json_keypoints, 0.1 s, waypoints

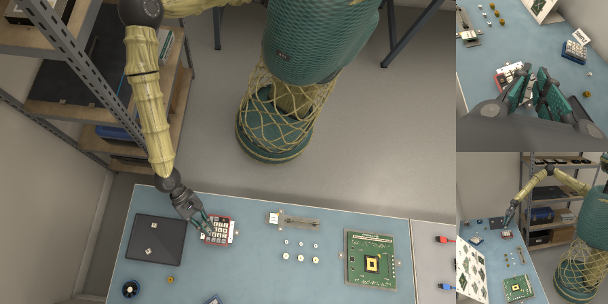R 865 164 113, 14 75 -64, 98 -18 1, 14. Base. Camera 874 268 1109, -26 -21 -94, -62 78 0
{"arm": {"points": [847.5, 73.9, 190.5, 848.1, 167.2, 113.1, 881.3, 161.0, 113.3]}, "base": [0.0, 0.0, 0.000]}

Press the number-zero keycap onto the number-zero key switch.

{"arm": {"points": [863.4, 94.8, 185.8, 829.4, 180.6, 108.5, 848.7, 185.9, 108.5]}, "base": [0.5, 0.0, 0.000]}
